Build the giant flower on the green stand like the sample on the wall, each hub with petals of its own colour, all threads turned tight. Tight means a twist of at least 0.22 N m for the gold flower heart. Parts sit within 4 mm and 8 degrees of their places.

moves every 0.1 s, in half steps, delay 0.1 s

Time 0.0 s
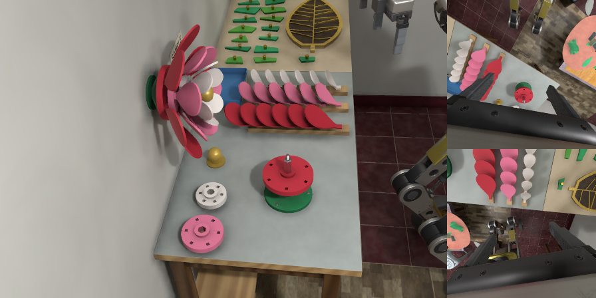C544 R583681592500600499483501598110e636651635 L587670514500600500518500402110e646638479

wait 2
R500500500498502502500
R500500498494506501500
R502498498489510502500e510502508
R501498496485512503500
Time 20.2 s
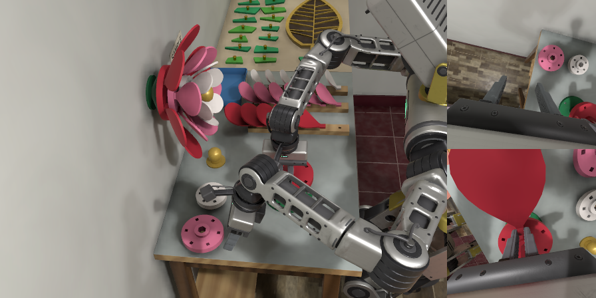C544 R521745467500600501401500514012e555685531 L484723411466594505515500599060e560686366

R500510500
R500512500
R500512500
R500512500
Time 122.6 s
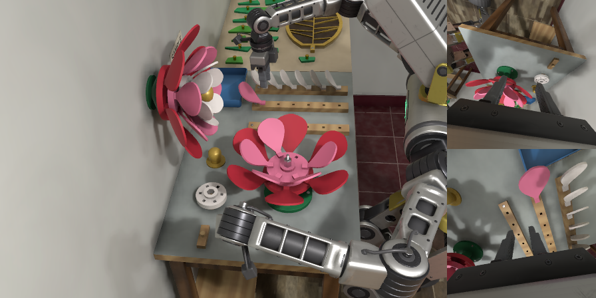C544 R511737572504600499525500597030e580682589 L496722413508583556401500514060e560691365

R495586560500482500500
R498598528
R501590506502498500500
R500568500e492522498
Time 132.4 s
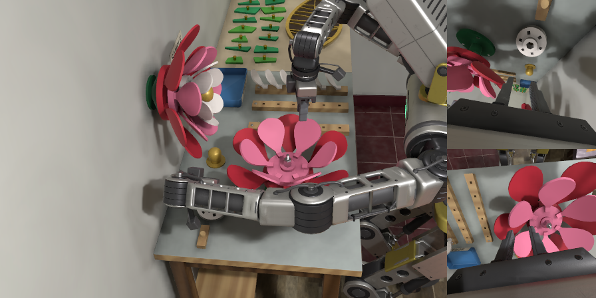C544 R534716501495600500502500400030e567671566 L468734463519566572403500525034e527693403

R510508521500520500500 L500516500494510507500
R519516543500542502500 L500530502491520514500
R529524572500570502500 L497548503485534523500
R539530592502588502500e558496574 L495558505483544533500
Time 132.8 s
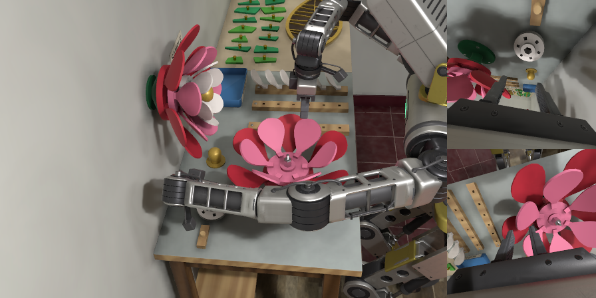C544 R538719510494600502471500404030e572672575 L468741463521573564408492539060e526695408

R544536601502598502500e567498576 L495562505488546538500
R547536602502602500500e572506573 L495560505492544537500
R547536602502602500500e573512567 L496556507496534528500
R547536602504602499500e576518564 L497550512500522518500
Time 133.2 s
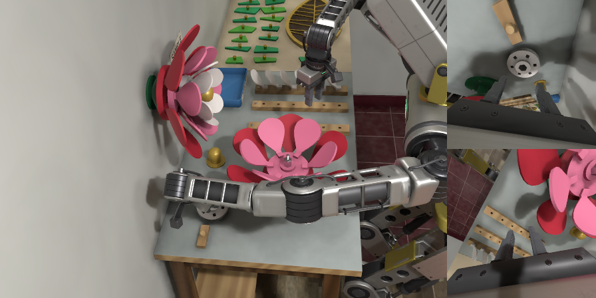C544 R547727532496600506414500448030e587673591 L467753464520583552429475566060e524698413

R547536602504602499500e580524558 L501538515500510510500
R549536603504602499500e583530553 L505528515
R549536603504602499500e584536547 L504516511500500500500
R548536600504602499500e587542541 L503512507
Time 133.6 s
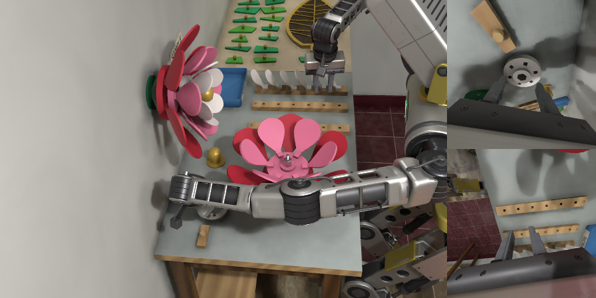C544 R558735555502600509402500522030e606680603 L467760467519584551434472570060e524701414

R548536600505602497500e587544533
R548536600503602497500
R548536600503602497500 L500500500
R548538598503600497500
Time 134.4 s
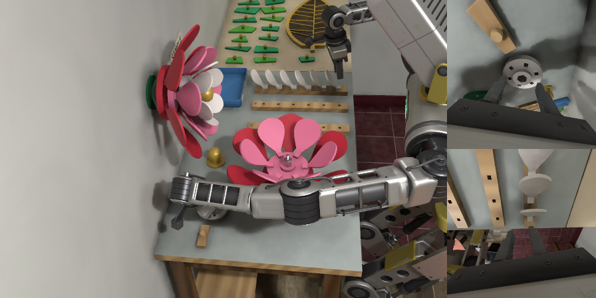C544 R576753594514599498505501600030e640701609 L468761467519583552434472569060e524701414

R512560521502522498500
R505546507
R500524500
hold
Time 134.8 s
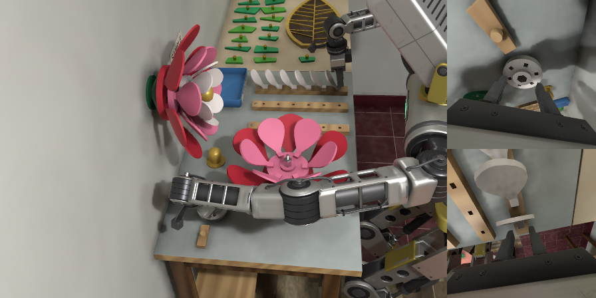C544 R578763597515599498515500599030e642703609 L468761467519583552434472569060e524701414

R500500500
hold
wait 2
L501506504
L503512507
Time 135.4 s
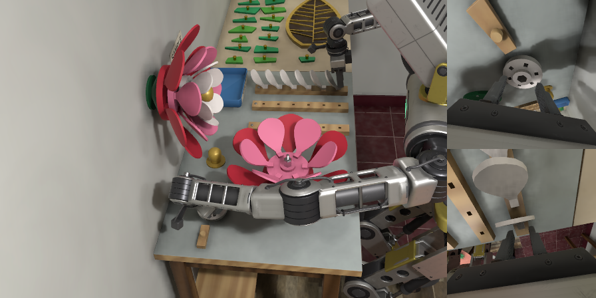C544 R578763597515599498515500599030e642703609 L468761468519583552434472569060e524701414

L504514509
L504514509502500502500
L502512509
L501510504500500500500
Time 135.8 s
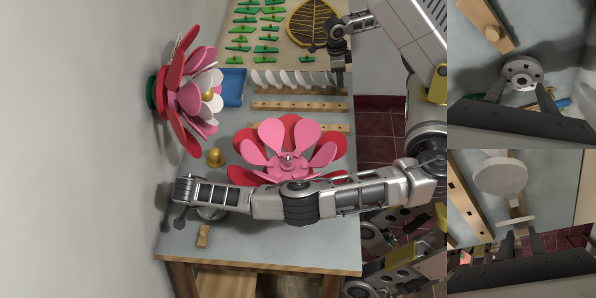C544 R578763597515599498515500599030e642703609 L468764469518583552434471569060e524703414

L501506504
L502504502500500500474
hold
hold
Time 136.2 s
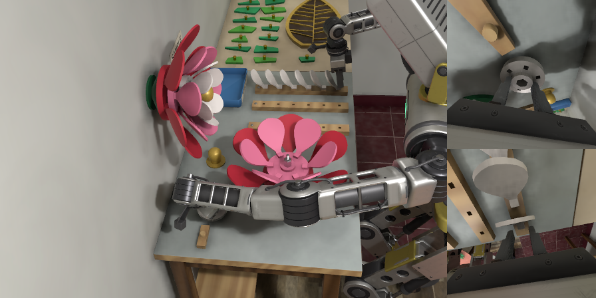C544 R578763597515599498515500599030e642703609 L469765470518583552434471569041e524703415

hold
L498498500500500500492
L498484500
L500468500
L500458492
L501458478498502500500
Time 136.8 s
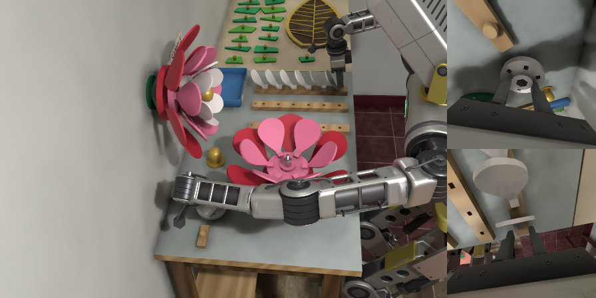C544 R578763597515599498515500599030e642703609 L468761470518583552434471569041e524700414

L500466445498504498500
L499472412497506497500
L500468394494506499500
L508456397492508498500
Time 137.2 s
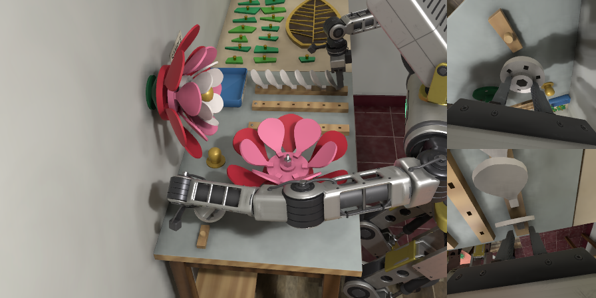C544 R578763597515599498515500599030e642703609 L468753456521584550436473572041e526697407

R500500500 L527434422490512498500
L542412450486516497500
L553400481484518497500e524436476
L558398506484518497500e521436490
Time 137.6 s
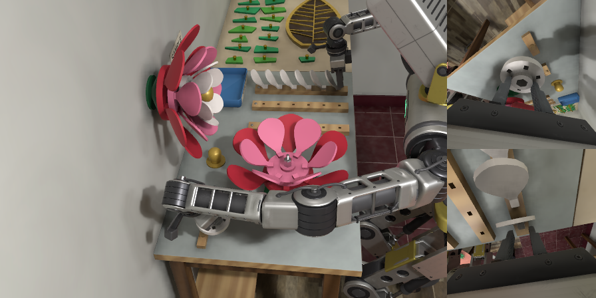C544 R578763597515599498515500599030e642703609 L475738441526588541442480579041e530687399

L561402521486518497500e519440498
L563406530486516497500
L571418542486516497500
L574434553486514499500
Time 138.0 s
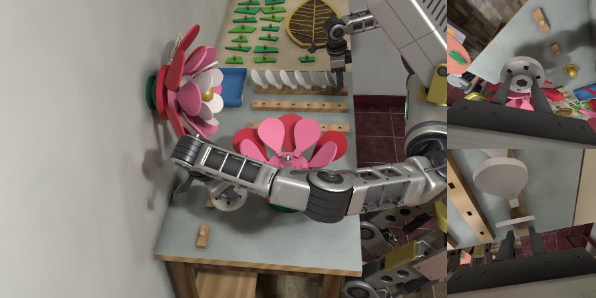C544 R578763597515599498515500599030e642703609 L488717446532591527452490587041e535675399

L577460560488512499500
L576484566492510500500
L573510569496506501500
L569526570496504501500
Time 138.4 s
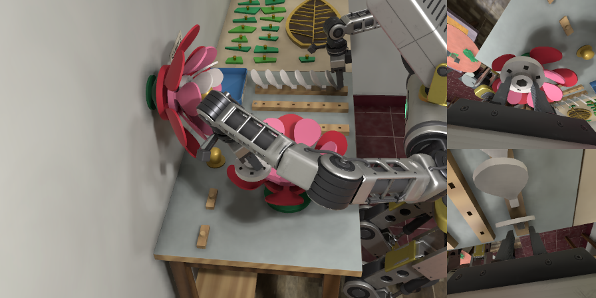C544 R578763597515599498515500599030e642703609 L504710459533593517460497592041e537669400

L567538570e498488518
L562542571498502502500
L558540564
L550536554498502502500
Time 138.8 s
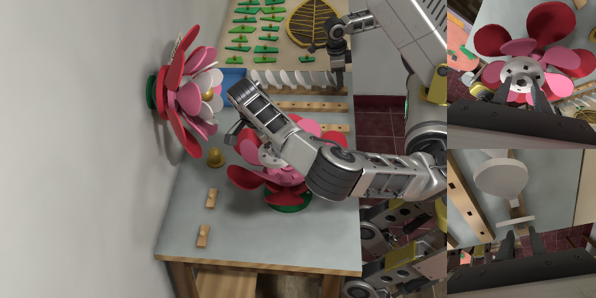C544 R578763597515599498515500599030e642703609 L518718474532594514462500593041e536667405

L533532536
L516528520
L505522507
L502514502
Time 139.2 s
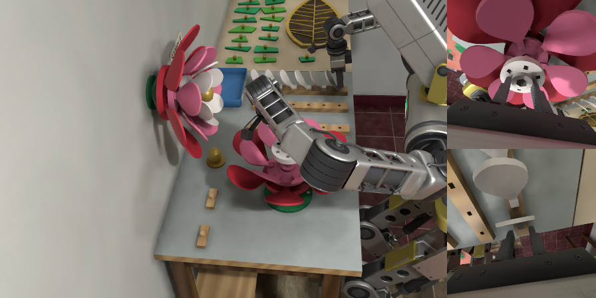C544 R578763597515599498515500599030e642703609 L524725481532594513463500593041e535668408

L500506500
hold
L498502498
hold
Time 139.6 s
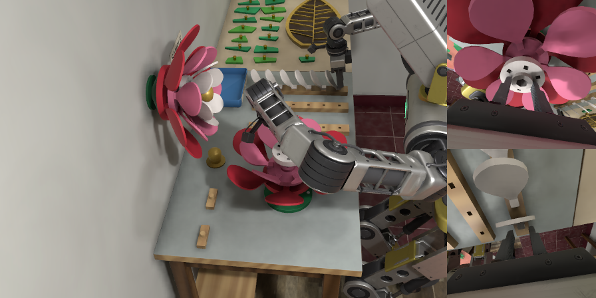C544 R578763597515599498515500599030e642703609 L525726481532594513463500593041e534668408

L500500500
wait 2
L498500502
L497504505
L494508507
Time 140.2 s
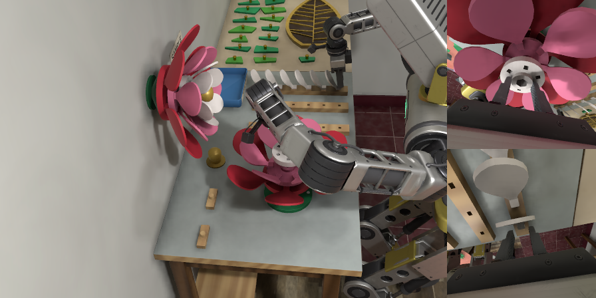C544 R578763597515599498515500599030e642703609 L524727481532594513463500593041e534668408

L495508505
L498510502
L500510500
L502512500
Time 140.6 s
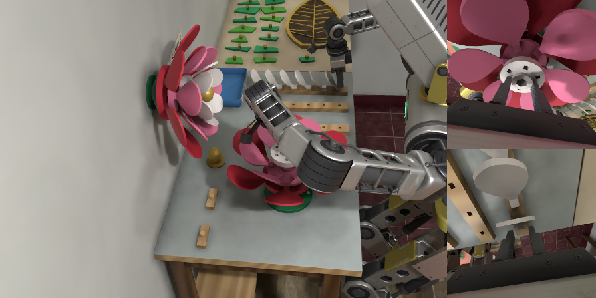C544 R578763597515599498515500599030e642703609 L523729482532594513463500593041e533669409

L502510500
L500510500
L498510500
L500512500
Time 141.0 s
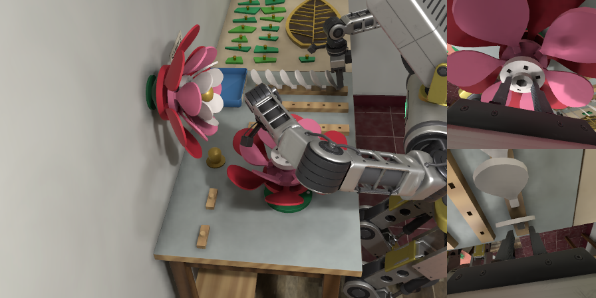C544 R578763597515599498515500599030e642703609 L524731482532594513463500593041e533670409

L500512500
L500510500
L500510500
L500510500
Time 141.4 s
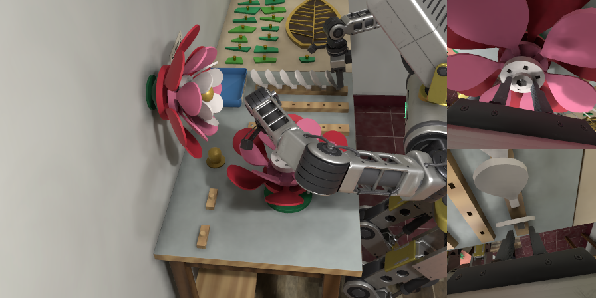C544 R578763597515599498515500599030e642703609 L524734482532594513463500593041e532671409

L500512500
L500512500
L500510500
L500510500
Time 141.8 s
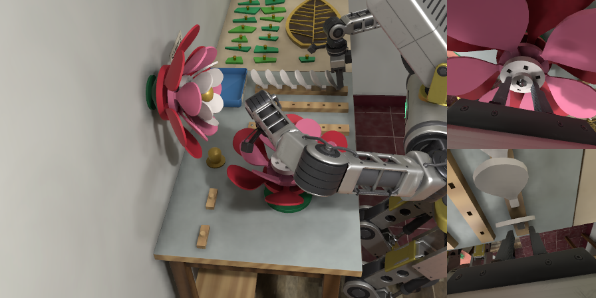C544 R578763597515599498515500599030e642703609 L524736482532594513463500593041e532672409

L500508500
L500504500
hold
hold
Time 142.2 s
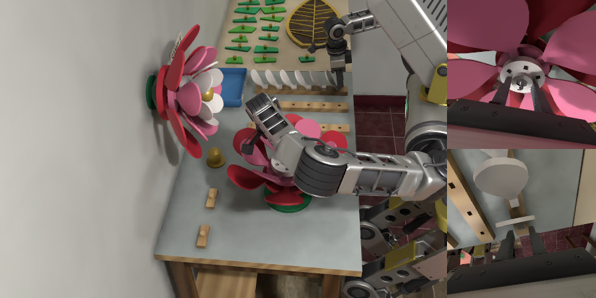C544 R578763597515599498515500599030e642703609 L524737482532594513463500593041e532673409

R500510500
R500520500500498500500
R500522500
R500518500
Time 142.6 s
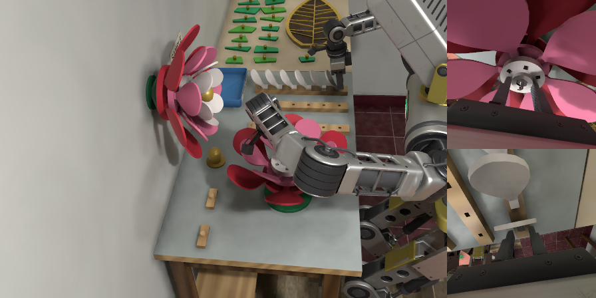C544 R578766597515599498514500599030e641703609 L524737482532594513463500593041e532673409

R500510500
R500504500500500500479 L500502500500500500510
hold
hold
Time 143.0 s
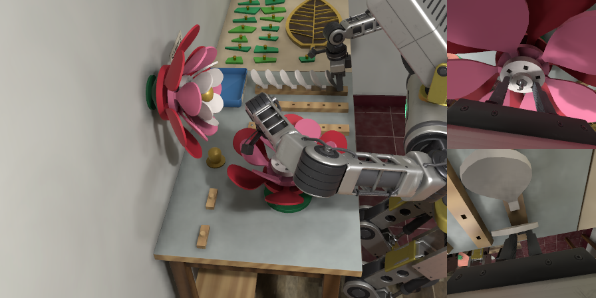C544 R578767597515599498514500599015e641703609 L524737482532594513463500593051e532673409

hold
R498498500 L500498500
R498484502500500500495 L500482500
R498466502 L498462498
R498448502500496502500 L497446493
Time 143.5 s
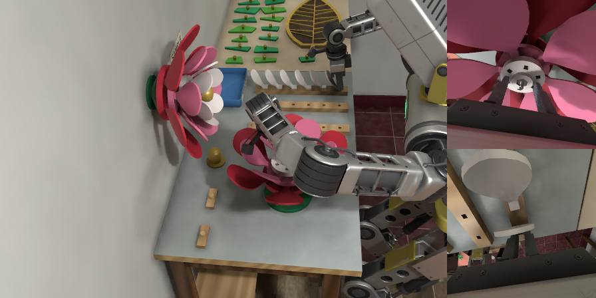C544 R578765597515599498514500599013e641703609 L524735482532594513463500593051e532671409

R496438499500492502500 L494444482500500500509
R495424495500482500500 L480456453
R492414482500470500500 L466472419e522498445
R476418448500460500500 L460480399500500502500
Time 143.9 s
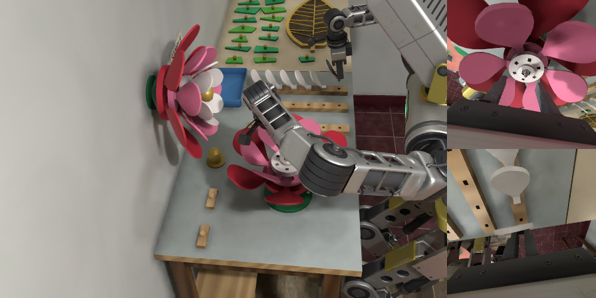C544 R577751596514599499504500600012e640701609 L521725475532594513463500593060e536669402

R461432416500458500500 L462478392497500505500
R451446397500458500500e412440499 L462480390496500507500
R446458388500460502500e402432489 L464482390496500507500
R445462384498462502500 L465488388497500505500
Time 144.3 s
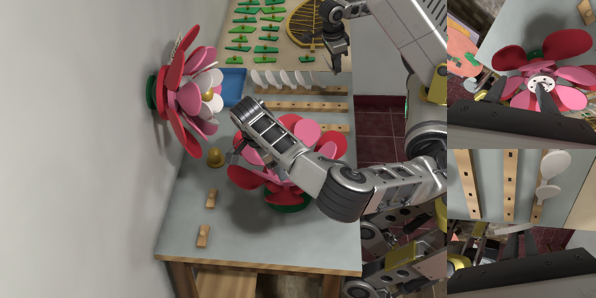C544 R569737578513599504473500596012e622689609 L513720452528595512462499593060e543672387

R446466382498464502500 L462494390497500505500
R446466382498464502500 L461502395497502505500
R445466384498462502500e392444442 L462508402e518516471
R443466383498462502500e398446431 L461514406497500503500
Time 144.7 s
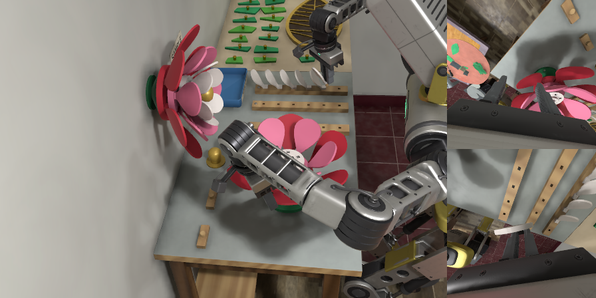C544 R558729553511599507447500585012e599677599 L505720429524596510463499593060e548677379

R444464381498464502500e401454419 L462518410
R444464381498462502500e408464413 L471516428
R443466383500462502500e416472406 L480512453498500502500
R445466384500462502500e426476398 L491506477
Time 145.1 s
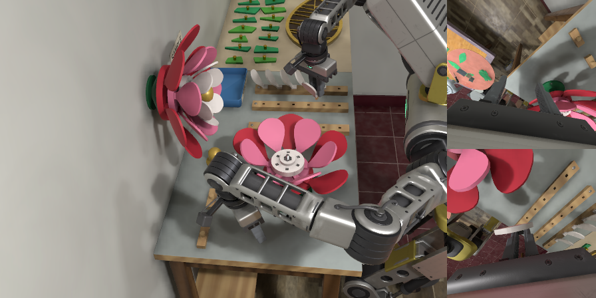C544 R546722527509599509425500567012e579668580 L498723411523597510463500593060e550680376

R445466384498462502500e435482394 L498502491
R443464383498464502500e444488388
R443466383498464502500e452494381
R443468383497462503500e460500375 L500500502
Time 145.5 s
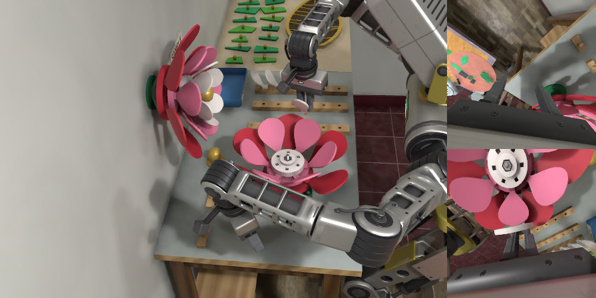C544 R535714502506599511410501544012e566665555 L497723409522597509463500593060e550680376

R443476385499462504500e471506371
R449498397500466502500e481516381
R457526415500472502500
R472562451498484502500
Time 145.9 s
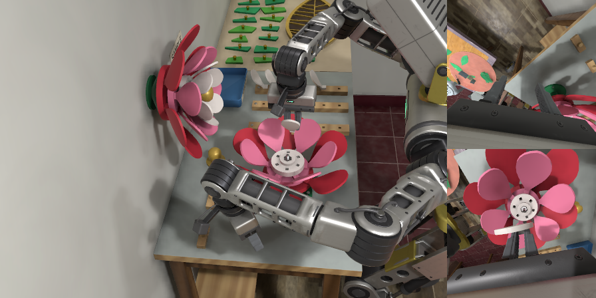C544 R525712478503599512402501519012e561669530 L497723409522597509463500593060e550680376

R485588483
R494584501500500502500
R497560503e492518510
R500532502
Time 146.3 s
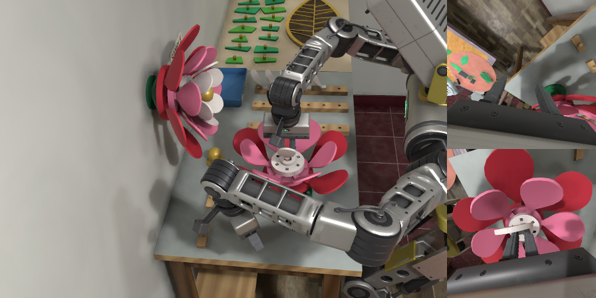C544 R522728473502599511401500514012e558676530 L497723410522597509463500593060e550680376

R500514502
R500506502
hold
hold
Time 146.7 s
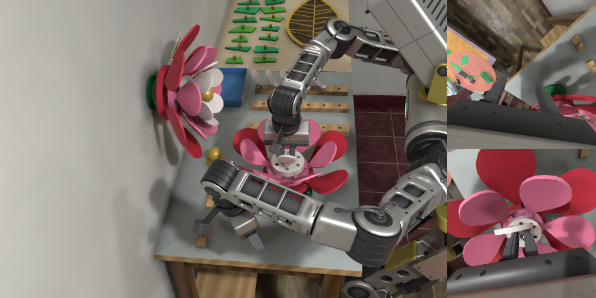C544 R522731474501599511401500514012e558676531 L497723410522597509463500593060e550680376

R500500500
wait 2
R500502500
R500506502500498500500
R500510502
R500510502
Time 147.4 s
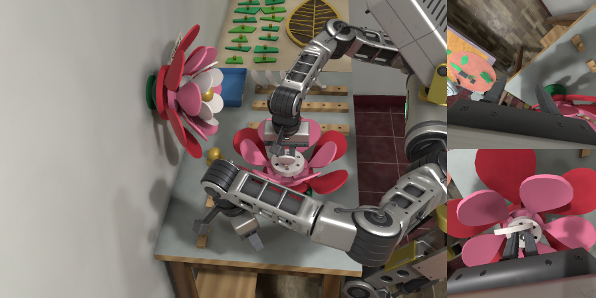C544 R522732474501599511401500513012e558677531 L497723410522597509463500593060e550680376

R500510500
R500510500
R500510500
R500510500
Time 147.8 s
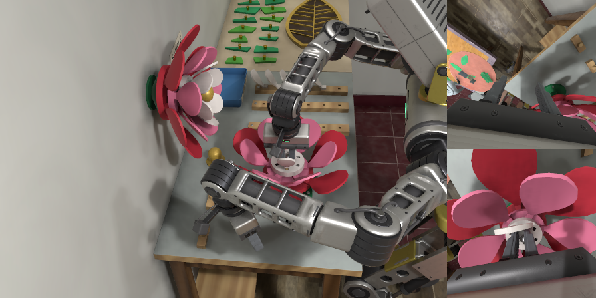C544 R522734474501599511401500513012e557678531 L497723410522597509463500593060e550680376

R500510500
R500510500
R500508500
hold
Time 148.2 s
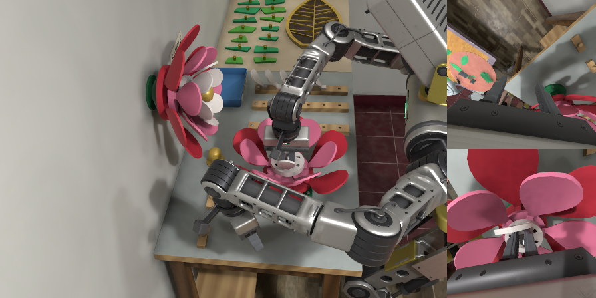C544 R522736474501599511401500513012e557679531 L497723410522597509463500593060e550680376

hold
R500500500
hold
R500500500500500500510
R500500500500500500507
hold
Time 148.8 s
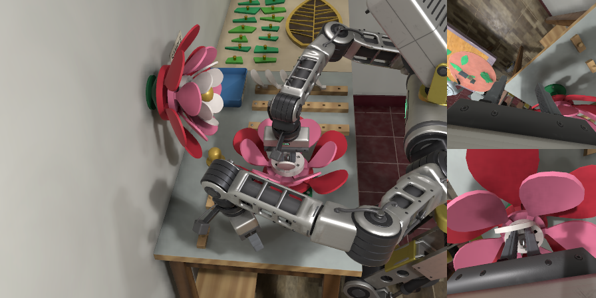C544 R522736474501599511401500513022e557679531 L497723410522597509463500593060e550680376

hold
R500488500
R500468500
R500438500500506500500
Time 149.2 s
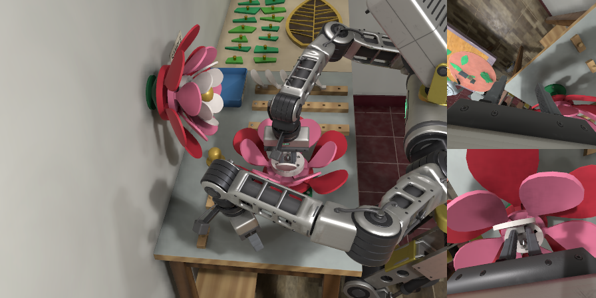C544 R522735474501599511401500513019e557678531 L497723410522597509463500593060e550680376

R500412498500516500500
R507410516500528500500e520454502
R518432547500538500500e518456539
R529464582500544498500e517466581
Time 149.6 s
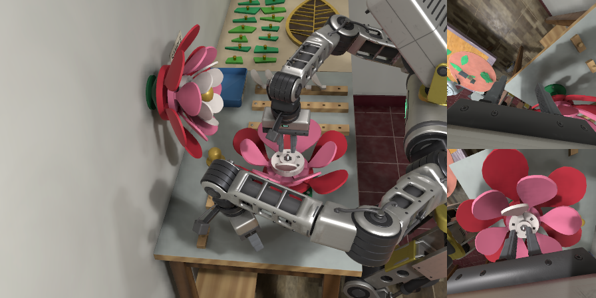C544 R523718476503599511404500528019e561669534 L497723409522597509463500593060e550680376

R538494608500544498500e520480615
R543514624502544498511e529490629
R546524629502542498500e540498629
R546528627500540498500e549506623
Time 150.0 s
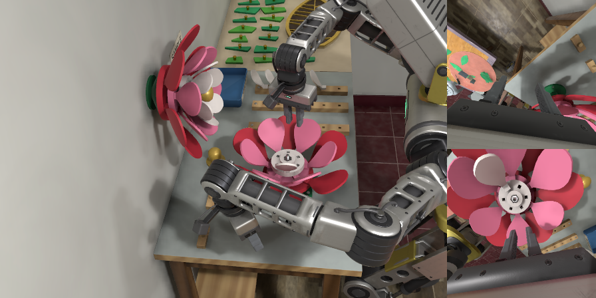C544 R531717500506599510418499557030e567666559 L497723410523597509463500593060e550680376

R544528626500540498500e557512617
R544528626500540498500e567516609
R546528627500542498500e576520602
R546530627501542496500e580526593
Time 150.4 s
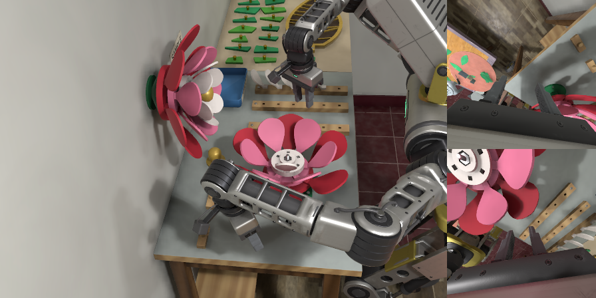C544 R540722527509599507439500579030e581670584 L497723410523597509463500593060e550680376

R544528626503540497500e584532584
R544528626502540498500e592538575
R545528624500540498500e596542566
R545528624500540498500e595544553
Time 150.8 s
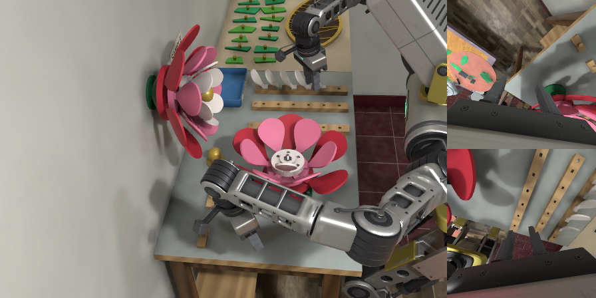C544 R550728554512599504466500594030e601678600 L497723410523597509463500593060e550680376

R542528626502540498500e591544542
R543530624502538498500
R541532621500538498500
R539544613500536498500
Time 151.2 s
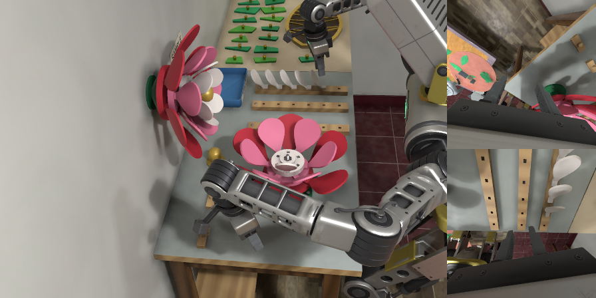C544 R559734581514599500494501600030e620688608 L497723410522597509463500593060e550680376

R532562597502530498500
R522580568502520498500
R511598533502510498500
R504594509
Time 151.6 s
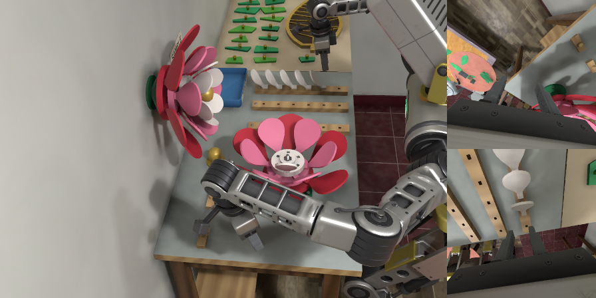C544 R564749598514599497514500599030e629696610 L497723410522597509463500593060e550680376

R502572500
R500544500e498500500
R500520500
R498504500
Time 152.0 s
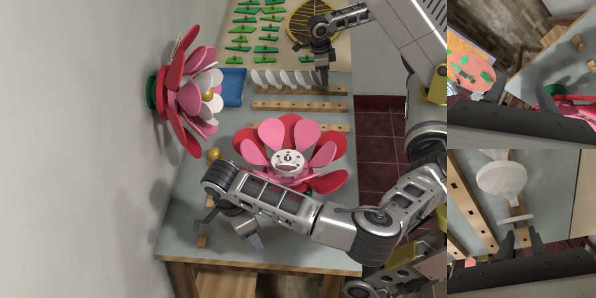C544 R565763599515599498514500599030e628697610 L497723410522597509463500593060e550680376

hold
hold
hold
R500510498
R500520498498498500500
